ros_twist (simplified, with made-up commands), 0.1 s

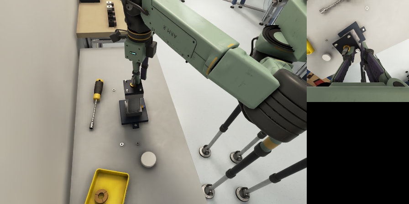R 639 77 165, 0 0 -100, -23 -97 0, 15. Base. Camera 575 513 584, 1 -63 -78, -99 -11 8

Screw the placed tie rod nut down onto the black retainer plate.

twist: {linear: {x: 0.000, y: 0.000, z: 0.000}, angular: {x: 0.02, y: -0.01, z: 2.22}}
gripper: {position: 0.015}
cmd_vel: {linear: {x: 0.000, y: 0.000}, angular: {z: 0.00}}
